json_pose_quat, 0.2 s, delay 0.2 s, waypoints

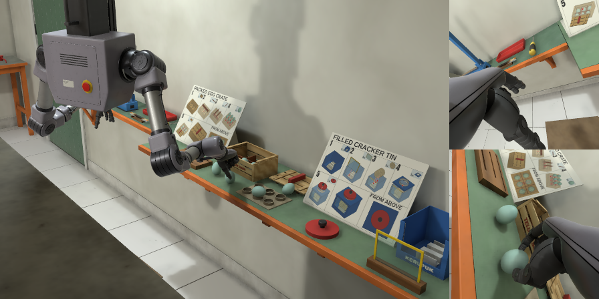R 358 -390 51, 25 -27 -93, 92 35 15, 18, tips 15 23 124, 22 69 125, 5 44 72, -11 40 64, -27 38 58. L 487 386 113, 0 0 -100, -100 0 0, 96, tips 15 12 123, 26 -105 124, 5 -106 125, -16 -106 122, -40 -102 103. Base. Camera -1447 -1293 956, 83 43 -37, 46 -89 0
{"right": {"position": [0.358, -0.390, 0.051], "rotation": [0.185, 0.570, 0.800, -0.037], "gripper": 0.018, "thumb": [0.015, 0.023, 0.124], "index": [0.022, 0.069, 0.125], "middle": [0.005, 0.044, 0.072], "ring": [-0.011, 0.040, 0.064], "little": [-0.027, 0.038, 0.058]}, "left": {"position": [0.487, 0.386, 0.113], "rotation": [0.000, -0.707, 0.707, 0.000], "gripper": 0.096, "thumb": [0.015, 0.012, 0.123], "index": [0.026, -0.105, 0.124], "middle": [0.005, -0.106, 0.125], "ring": [-0.016, -0.106, 0.122], "little": [-0.040, -0.102, 0.103]}, "base": [0.000, 0.000, 0.000]}

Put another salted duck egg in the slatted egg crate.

{"right": {"position": [0.371, -0.395, 0.097], "rotation": [0.186, 0.573, 0.797, -0.037], "gripper": 0.004, "thumb": [0.016, 0.035, 0.121], "index": [0.021, 0.057, 0.122], "middle": [0.005, 0.044, 0.068], "ring": [-0.011, 0.040, 0.061], "little": [-0.027, 0.038, 0.055]}, "left": {"position": [0.487, 0.386, 0.112]}}
